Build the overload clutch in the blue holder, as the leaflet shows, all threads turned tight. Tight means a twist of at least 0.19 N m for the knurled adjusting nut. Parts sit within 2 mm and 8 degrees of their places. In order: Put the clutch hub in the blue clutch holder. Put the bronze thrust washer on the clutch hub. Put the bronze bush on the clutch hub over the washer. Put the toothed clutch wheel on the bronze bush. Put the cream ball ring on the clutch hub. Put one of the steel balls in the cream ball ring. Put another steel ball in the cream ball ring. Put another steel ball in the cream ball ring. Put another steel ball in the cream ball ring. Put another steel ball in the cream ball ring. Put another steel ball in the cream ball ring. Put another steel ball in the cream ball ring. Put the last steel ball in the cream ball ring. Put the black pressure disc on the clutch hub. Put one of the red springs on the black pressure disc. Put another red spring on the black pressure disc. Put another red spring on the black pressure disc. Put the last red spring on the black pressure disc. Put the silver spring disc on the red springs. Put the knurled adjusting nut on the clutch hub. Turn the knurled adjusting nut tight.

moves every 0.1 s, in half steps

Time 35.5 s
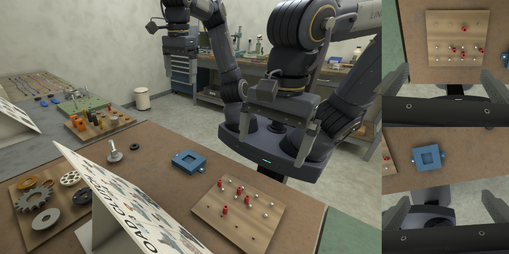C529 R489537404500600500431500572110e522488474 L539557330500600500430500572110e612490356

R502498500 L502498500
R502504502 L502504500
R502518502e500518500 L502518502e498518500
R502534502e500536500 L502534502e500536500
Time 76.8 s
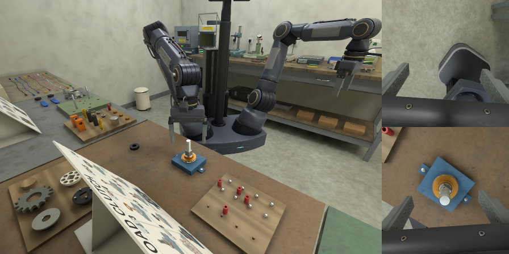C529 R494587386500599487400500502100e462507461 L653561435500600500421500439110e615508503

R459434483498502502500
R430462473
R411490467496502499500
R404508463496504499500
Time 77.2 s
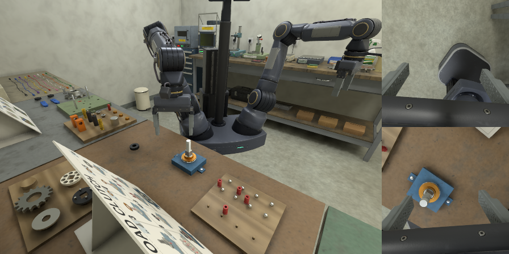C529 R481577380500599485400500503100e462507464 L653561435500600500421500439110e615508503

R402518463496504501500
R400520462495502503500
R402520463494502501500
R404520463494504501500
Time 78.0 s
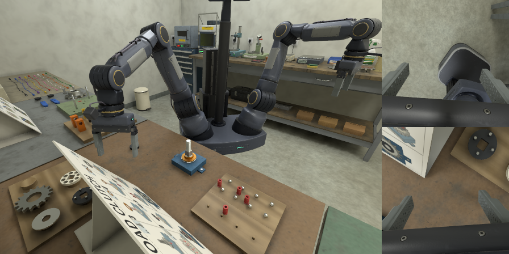C529 R437586363499598479400500508100e463508447 L653561435500600500421500439110e615508503

R405518464496504501500
R405520464496504501500
R404520463494504501500
R405518466
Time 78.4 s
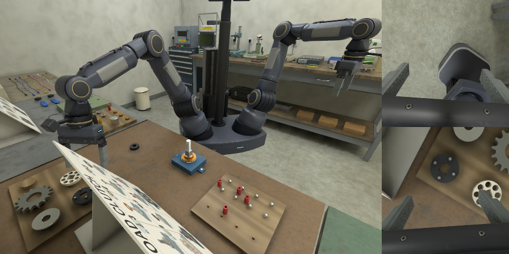C529 R416591355498597476401501510100e458514433 L653561435500600500421500439110e615508503

R404518463495502503500
R404518463493504503500
R405518464494504501500
R407518464496502501500
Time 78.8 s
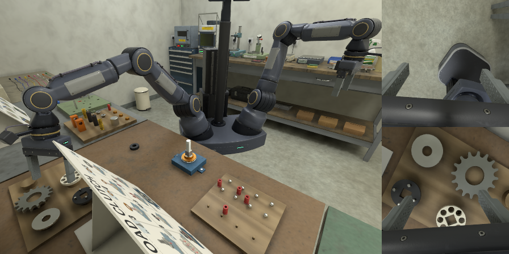C529 R395595346497596472401500512100e449527420 L653561435500600500421500439110e615508503

R421524469496502501500
R449530481496502501500
R475524493
R492510498
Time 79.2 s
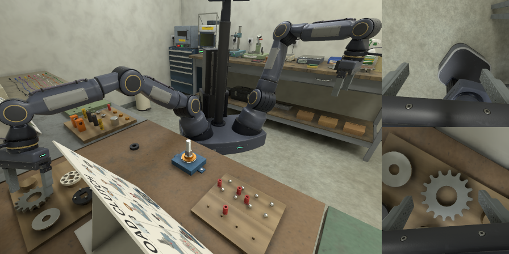C529 R382601342496596471401500513100e441540413 L653561435500600500421500439110e615508503

hold
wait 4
R502496502
hold
hold
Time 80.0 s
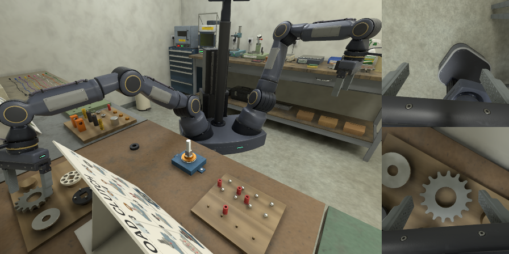C529 R382601341496595470401500513100e441540413 L653561435500600500421500439110e615508503

hold
R502512500
R500526500498502500500
R500530500
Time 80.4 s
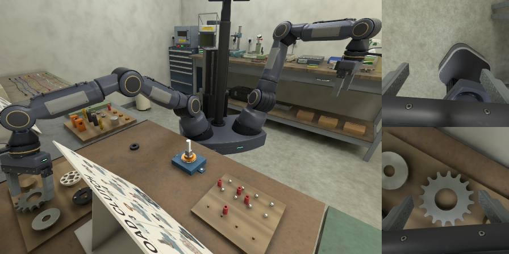C529 R382605341496595470401500514100e440541413 L653561435500600500421500439110e615508503

R500522502
R501510504
hold
R502498502
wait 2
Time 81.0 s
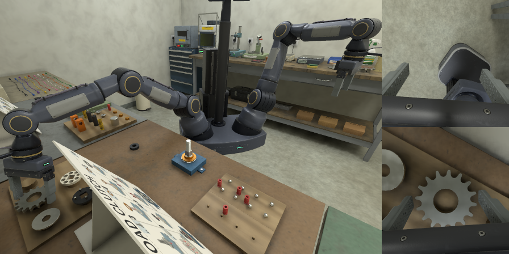C529 R382608341496595470401500514100e440541413 L653561435500600500421500439110e615508503

hold
R500496502500500500482
hold
hold
R502498502
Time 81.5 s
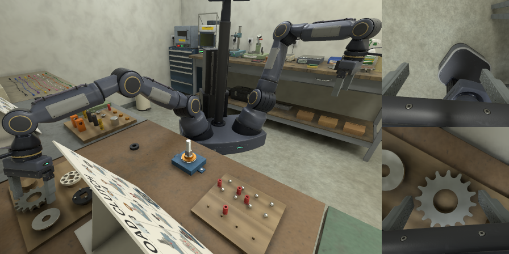C529 R382608341496595470401500514092e440541413 L653561435500600500421500439110e615508503

hold
hold
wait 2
R503484503
R509458506
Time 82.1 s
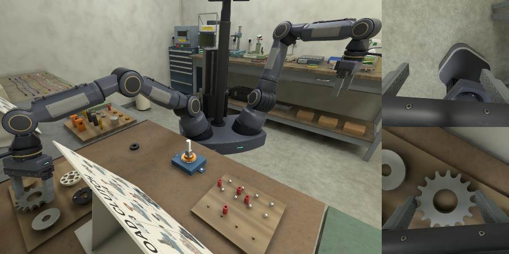C529 R383606341496595470401500514089e440541413 L653561434500600500421500439110e615508503

R530442514
R566448528
R589462535
R596472539
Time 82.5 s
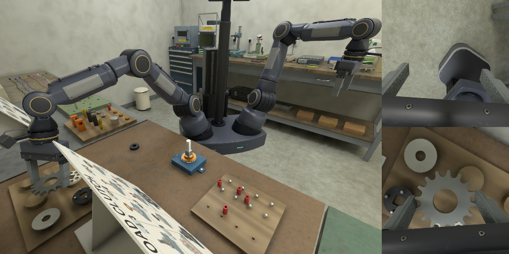C529 R397597347496595470401500514089e449526421 L653561435500600500421500439110e615508503

R598480541
R600482542
R598482541
R600482542
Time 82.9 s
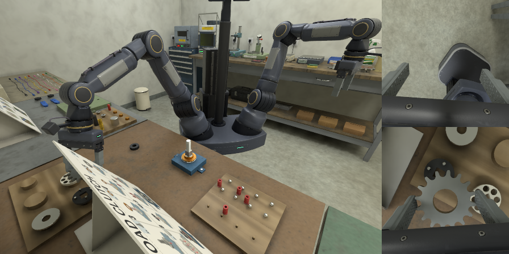C529 R416594354496595470401500514089e458513435 L653561435500600500421500439110e615508503

R600482542
R600482542500498500500
R596482541
R598482541
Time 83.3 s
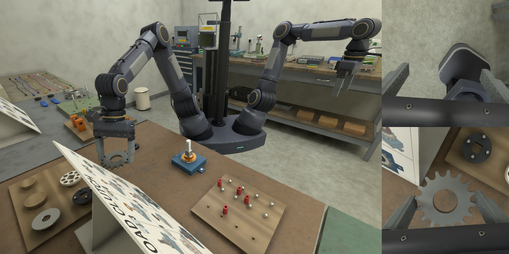C529 R441590364495595469401500514089e463507451 L653561435500600500421500439110e615508503

R600482542
R596482539
R596482539
R598484539
